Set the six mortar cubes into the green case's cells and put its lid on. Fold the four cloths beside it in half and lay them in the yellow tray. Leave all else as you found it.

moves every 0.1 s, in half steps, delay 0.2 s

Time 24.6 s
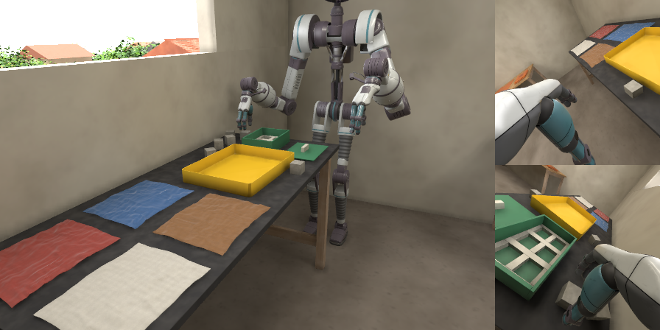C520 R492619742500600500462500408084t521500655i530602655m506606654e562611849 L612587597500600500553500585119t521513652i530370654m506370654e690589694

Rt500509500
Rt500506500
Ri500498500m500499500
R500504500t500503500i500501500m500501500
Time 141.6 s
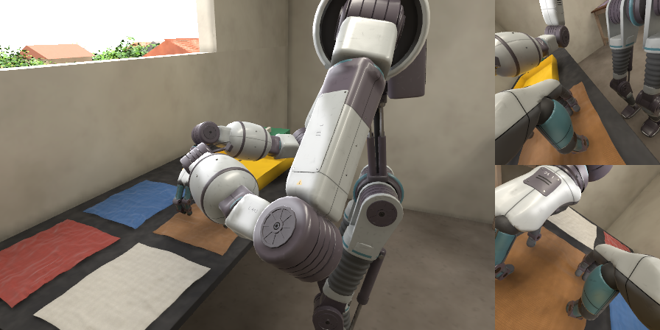C520 R448633513499600499450499413061t521518653i530598654m506598654e557604587 L482633493501600501451501413060t521482654i530402655m506402655e517579373

hold
hold
hold
R500498500 L500498500
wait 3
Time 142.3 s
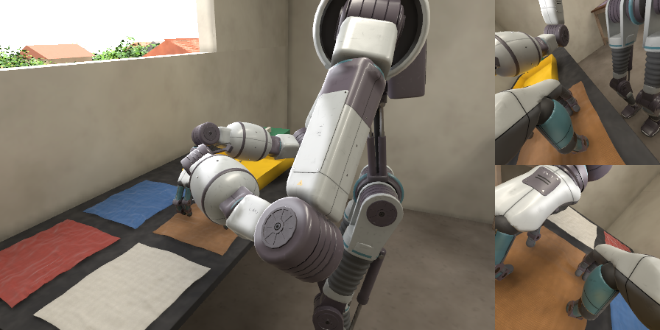C520 R448633513499600499450499413061t521518653i530598654m506598654e557604586 L482634493500600501451501413060t521482654i530402655m506402655e517579373

hold
R500504500 L500504502
R500506500 L500506502
R500508500 L500506500
R500506500 L500504500
R500508500 L500504500
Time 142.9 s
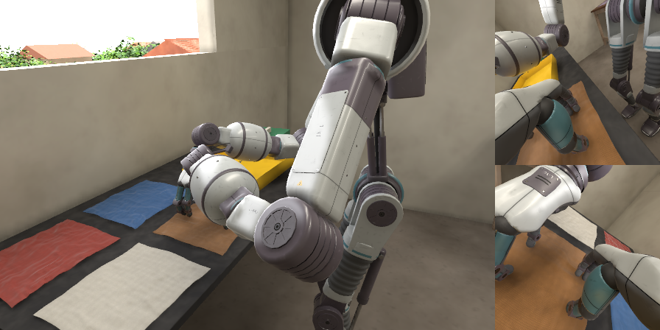C520 R448634513499600499450499413061t521518653i530598654m506598654e557604586 L482634493500600501451501413060t521482654i530402655m506402655e517579374

R500508500 L500506500
R500506500 L500506500
R500506500 L502506500
R500508500 L502504500
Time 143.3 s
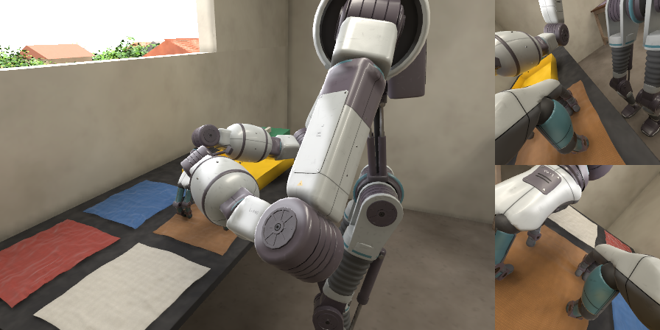C520 R448635513499600499450499413061t521518653i530598654m506598654e557604586 L482635493500600501451501413060t521482654i530402655m506402655e517580374

L500504500
hold
Lt501499500
L500504500
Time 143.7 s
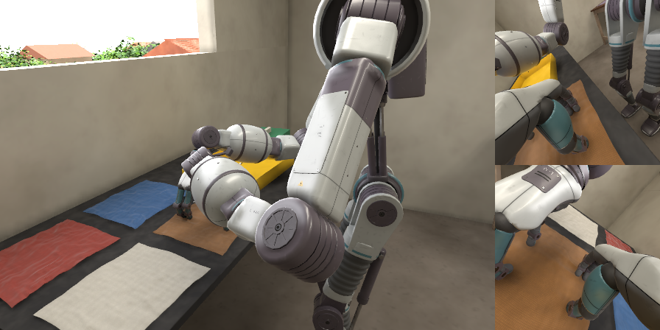C520 R448636513499600499450499413061t521518653i530598654m506598654e558604586 L482636493500600501451501413060t521483653i530402655m506402655e518580374

hold
R500504500500500500500 L500504500500502500500
R500504498502500498500 L500506500498502502500
Rt501500501 L500504500498500502500
R500506500502500498500m500500501
R500506500
